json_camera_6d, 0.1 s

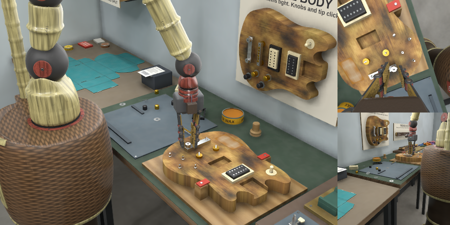R 66 96 1454, 2 88 47, -97 13 -21, 27. Base. Camera 1695, -2 -88 -47
{"arm": {"position": [0.066, 0.096, 1.454], "rotation": [0.244, 0.456, -0.856, -0.970, 0.132, -0.206], "gripper": 0.027}, "base": [0.000, 0.000, 0.000]}

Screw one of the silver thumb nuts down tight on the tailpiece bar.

{"arm": {"position": [0.066, 0.096, 1.454], "rotation": [0.671, 0.341, -0.659, -0.742, 0.330, -0.584], "gripper": 0.027}, "base": [0.000, 0.000, 0.000]}
